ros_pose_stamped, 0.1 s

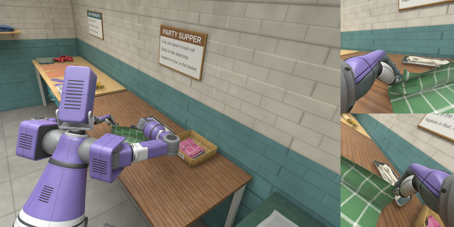R 648 -162 107, 38 -1 -92, 92 9 38, 0, tips 13 41 124, 22 51 126, 4 49 125, -13 47 121. L 670 125 71, 29 -63 -72, -93 1 -38, 0, tips 13 -38 124, 21 -48 125, 3 -48 126, -12 -47 121. Base. Camera -585 -604 937, 86 20 -46, 26 -96 7
right_pose: {position: {x: 0.6483, y: -0.1624, z: 0.1075}, orientation: {x: 0.661, y: 0.725, z: 0.128, w: 0.146}}
right_gripper: {position: 0.0000}
right_thumb: {thumb_x: 0.0133, thumb_y: 0.0415, thumb_z: 0.1243}
right_index: {index_x: 0.0219, index_y: 0.0510, index_z: 0.1259}
right_middle: {middle_x: 0.0037, middle_y: 0.0489, middle_z: 0.1253}
right_ring: {ring_x: -0.0126, ring_y: 0.0468, ring_z: 0.1214}
left_pose: {position: {x: 0.6704, y: 0.1251, z: 0.0712}, orientation: {x: 0.606, y: -0.702, z: 0.359, w: 0.106}}
left_gripper: {position: 0.0000}
left_thumb: {thumb_x: 0.0133, thumb_y: -0.0385, thumb_z: 0.1244}
left_index: {index_x: 0.0206, index_y: -0.0481, index_z: 0.1249}
left_middle: {middle_x: 0.0033, middle_y: -0.0477, middle_z: 0.1257}
left_ring: {ring_x: -0.0121, ring_y: -0.0469, ring_z: 0.1213}
base: {forward: 0.0000, left: 0.0000, turn_left: 0.000}

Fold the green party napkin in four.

right_pose: {position: {x: 0.6295, y: -0.1618, z: 0.0889}, orientation: {x: 0.658, y: 0.721, z: 0.143, w: 0.162}}
right_thumb: {thumb_x: 0.0178, thumb_y: 0.0628, thumb_z: 0.1154}
right_index: {index_x: 0.0193, index_y: 0.0349, index_z: 0.1188}
right_middle: {middle_x: 0.0049, middle_y: 0.0428, middle_z: 0.1222}
right_ring: {ring_x: -0.0126, ring_y: 0.0467, ring_z: 0.1214}
left_pose: {position: {x: 0.6586, y: 0.1250, z: 0.0591}, orientation: {x: 0.604, y: -0.706, z: 0.362, w: 0.079}}
left_thumb: {thumb_x: 0.0156, thumb_y: -0.0498, thumb_z: 0.1208}
left_index: {index_x: 0.0204, index_y: -0.0412, index_z: 0.1219}
left_middle: {middle_x: 0.0043, middle_y: -0.0437, middle_z: 0.1234}
left_ring: {ring_x: -0.0121, ring_y: -0.0468, ring_z: 0.1213}
base: {forward: 0.0000, left: 0.0002, turn_left: 0.000}
